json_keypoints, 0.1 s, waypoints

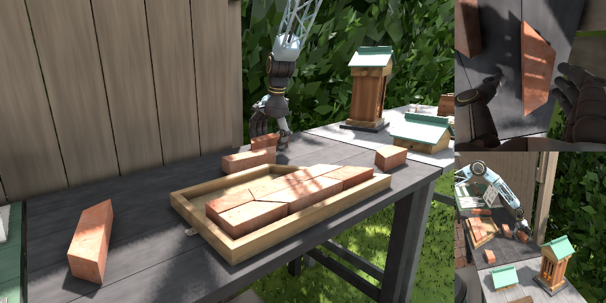R 459 -709 43, 12 -14 -98, 65 -74 18, 101, tips 0 -63 176, 30 61 178, 0 61 178, -30 61 178. Base. Camera 471 365 363, 13 -94 -33, -99 -13 -4
{"arm": {"points": [444.3, -693.0, 161.2, 419.8, -664.8, 32.2, 498.2, -753.8, 54.3], "thumb": [0.0, -63.0, 176.0], "index": [30.3, 61.2, 178.2], "middle": [0.0, 61.0, 178.2], "ring": [-30.3, 60.9, 178.2]}, "base": [0.0, 0.0, 0.000]}

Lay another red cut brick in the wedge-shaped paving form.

{"arm": {"points": [451.1, -697.3, 163.3, 425.9, -669.4, 36.7, 498.5, -750.9, 52.3], "thumb": [0.0, -59.2, 176.1], "index": [30.3, 54.7, 178.2], "middle": [0.0, 54.1, 178.1], "ring": [-30.3, 54.0, 178.2]}, "base": [0.1, 0.0, 0.000]}
